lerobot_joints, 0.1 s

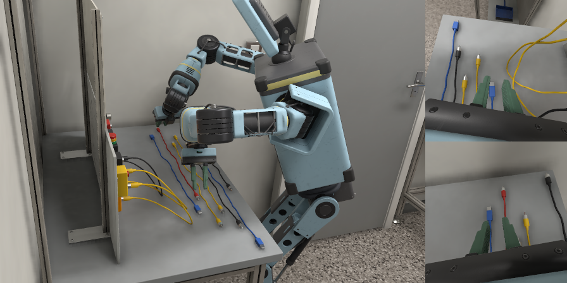R joints 125 12 -120 95 -106 92 -40, 543 -151 91, 35 -54 -77, -84 -54 0, 24. L joints 128 47 -123 131 -91 106 6, 330 331 101, -16 61 -77, 97 25 0, 24. Torso joints 445. Base. Camera 253 1518 848, 4 -90 -44, -99 -7 7
{"right_j1.pos": 125.1, "right_j2.pos": 12.2, "right_j3.pos": -120.4, "right_j4.pos": 94.9, "right_j5.pos": -106.1, "right_j6.pos": 91.9, "right_j7.pos": -39.5, "right_grip.pos": 22, "left_j1.pos": 128.3, "left_j2.pos": 46.9, "left_j3.pos": -122.7, "left_j4.pos": 130.6, "left_j5.pos": -91.2, "left_j6.pos": 106.4, "left_j7.pos": 5.7, "left_grip.pos": 22, "t1.pos": 444.6, "forward.pos": 0.0, "left.pos": 0.0, "turn_left.pos": 0.0}

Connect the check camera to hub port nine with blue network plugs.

{"right_j1.pos": 123.1, "right_j2.pos": 13.1, "right_j3.pos": -121.3, "right_j4.pos": 90.2, "right_j5.pos": -105.7, "right_j6.pos": 91.6, "right_j7.pos": -39.3, "right_grip.pos": 22, "left_j1.pos": 124.9, "left_j2.pos": 45.0, "left_j3.pos": -122.4, "left_j4.pos": 127.6, "left_j5.pos": -89.6, "left_j6.pos": 104.8, "left_j7.pos": 10.9, "left_grip.pos": 22, "t1.pos": 444.6, "forward.pos": 0.0, "left.pos": 0.0, "turn_left.pos": 0.0}
